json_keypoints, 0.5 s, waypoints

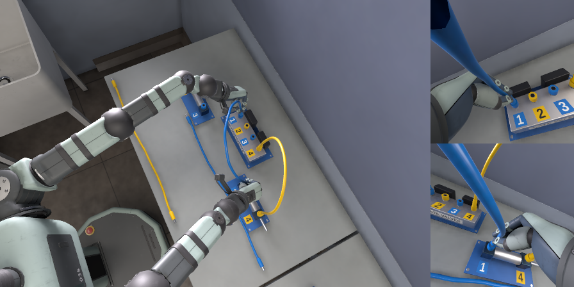R 646 7 104, 12 41 -90, 97 -23 2, 0, tips 13 34 104, 21 43 106, 5 36 102, -8 35 51. L 753 253 105, 13 -40 -91, -96 -26 -2, 1, tips 13 -29 105, 20 -39 104, 6 -46 107, -8 -35 52. Base. Camera 447 -77 1009, 17 26 -95, 91 -42 5
{"right": {"points": [632.5, -42.5, 212.8, 636.6, 9.5, 104.3, 656.0, 4.9, 104.6], "thumb": [13.3, 33.7, 104.5], "index": [21.1, 43.2, 105.9], "middle": [4.6, 36.3, 101.8], "ring": [-8.2, 34.8, 51.4]}, "left": {"points": [737.3, 300.6, 213.8, 742.8, 250.4, 104.4, 762.7, 255.8, 104.9], "thumb": [12.8, -29.1, 105.0], "index": [20.3, -38.6, 104.4], "middle": [6.0, -46.2, 107.0], "ring": [-8.1, -34.6, 52.3]}, "base": [0.0, 0.0, 0.000]}

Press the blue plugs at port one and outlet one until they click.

{"right": {"points": [635.7, -41.3, 212.3, 621.5, 13.9, 103.4, 673.3, 1.3, 103.3], "thumb": [12.6, 19.3, 104.2], "index": [19.1, 64.8, 103.6], "middle": [4.9, 67.7, 105.4], "ring": [-8.2, 33.8, 54.5]}, "left": {"points": [739.5, 298.8, 213.7, 729.6, 245.2, 104.2, 775.5, 257.6, 104.3], "thumb": [12.6, -19.3, 104.8], "index": [19.8, -58.9, 105.4], "middle": [5.7, -59.4, 105.1], "ring": [-8.1, -33.5, 55.3]}, "base": [0.1, 0.2, 0.000]}
